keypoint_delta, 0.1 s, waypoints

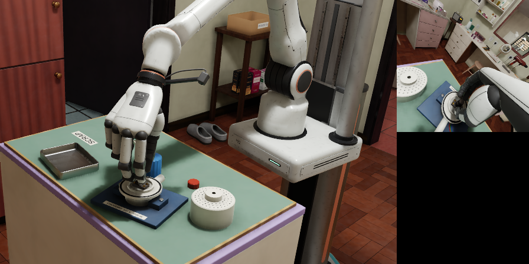R -83 575 1024, 0 100 1, -33 1 -94, 29, tips 21 41 176, 34 92 178, 9 91 178, -14 57 94, -31 56 85. Base. Camera 671, 3 42 91, 100 -8 0

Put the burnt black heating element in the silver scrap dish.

R500500500499500496502500505t500504500i500496500m499496500r500500500l501499500 B500500500
